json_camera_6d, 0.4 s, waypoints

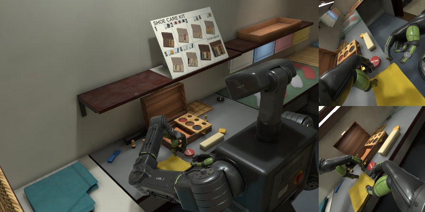R 161 256 1331, -94 14 32, 26 -32 91, 27, tips 15 26 124, 24 67 125, 6 68 125, -10 40 66, -21 39 59. L 92 222 1385, 3 89 45, -75 32 -58, 26, tips 15 -26 124, 23 -68 126, 6 -67 125, -10 -40 66, -21 -39 60. Base. Camera 913, -6 -87 -48
{"right": {"position": [0.161, 0.256, 1.331], "rotation": [-0.234, -0.936, -0.263, 0.262, -0.322, 0.910], "gripper": 0.027, "thumb": [0.015, 0.026, 0.124], "index": [0.024, 0.067, 0.125], "middle": [0.006, 0.068, 0.125], "ring": [-0.010, 0.040, 0.066], "little": [-0.021, 0.039, 0.059]}, "left": {"position": [0.092, 0.222, 1.385], "rotation": [0.663, 0.320, -0.677, -0.748, 0.316, -0.583], "gripper": 0.026, "thumb": [0.015, -0.026, 0.124], "index": [0.023, -0.068, 0.126], "middle": [0.006, -0.067, 0.125], "ring": [-0.010, -0.040, 0.066], "little": [-0.021, -0.039, 0.060]}, "base": [0.000, 0.000, 0.000]}

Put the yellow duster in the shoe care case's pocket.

{"right": {"position": [0.180, 0.260, 1.307], "rotation": [-0.325, -0.863, -0.387, 0.196, -0.462, 0.865], "gripper": 0.027, "thumb": [0.015, 0.026, 0.124], "index": [0.024, 0.067, 0.125], "middle": [0.006, 0.068, 0.125], "ring": [-0.010, 0.040, 0.066], "little": [-0.021, 0.039, 0.059]}, "left": {"position": [0.086, 0.192, 1.356], "rotation": [0.760, 0.261, -0.596, -0.640, 0.464, -0.613], "gripper": 0.027, "thumb": [0.015, -0.025, 0.124], "index": [0.023, -0.068, 0.126], "middle": [0.006, -0.068, 0.125], "ring": [-0.010, -0.040, 0.066], "little": [-0.021, -0.039, 0.060]}, "base": [0.000, 0.000, 0.000]}
